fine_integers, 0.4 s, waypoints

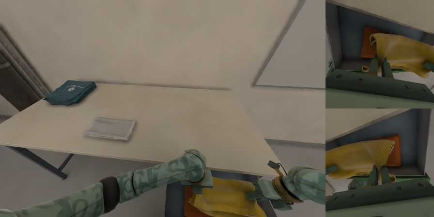R 292 -331 848, 0 30 -95, -1 -95 -30, 10. L 302 -125 842, -2 -29 -96, -1 -96 29, 11. Base. Head 7 40. Camera 144 10 1401, 76 9 -64, 12 -99 0
29175,-33142,84774,-28389,134,50,995,30209,-12535,84166,28499,-166,-233,1105,0,0,0,1220,6986

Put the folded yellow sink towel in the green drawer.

28585,-33772,78947,-28590,424,74,281,29783,-13069,78366,28609,-269,-167,695,1,3,4,1245,6986
